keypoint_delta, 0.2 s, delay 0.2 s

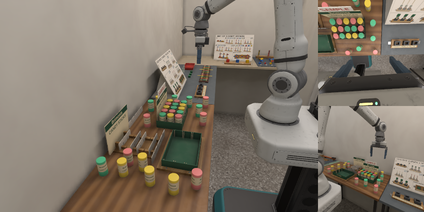R 213 254 1061, 0 100 0, 21 0 98, 110. Base. Camera 569, -2 45 89, 100 4 0

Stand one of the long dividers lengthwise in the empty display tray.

R498500501501501499501501499 B497502528
